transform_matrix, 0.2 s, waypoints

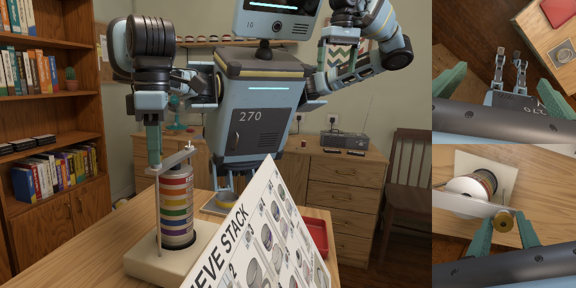R 573 -463 276, 0 0 -100, 98 -18 0, 37. L 339 136 456, 0 0 -100, 0 -100 0, 110. Base. Camera 1064 -498 421, -92 29 -25, 30 95 2
right matrix: 0.182 0.983 -0.003 0.573 0.983 -0.182 0.003 -0.463 0.003 -0.003 -1.000 0.276; gripper: 0.037
left matrix: 1.000 0.000 -0.001 0.339 0.000 -1.000 -0.001 0.136 -0.001 0.001 -1.000 0.456; gripper: 0.110
base: 0.000 0.000 0.000

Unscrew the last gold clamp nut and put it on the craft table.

right matrix: 0.616 0.788 -0.009 0.573 0.788 -0.616 0.007 -0.463 0.000 -0.011 -1.000 0.276
left matrix: 1.000 0.000 -0.001 0.339 0.000 -1.000 0.000 0.136 -0.001 0.000 -1.000 0.456
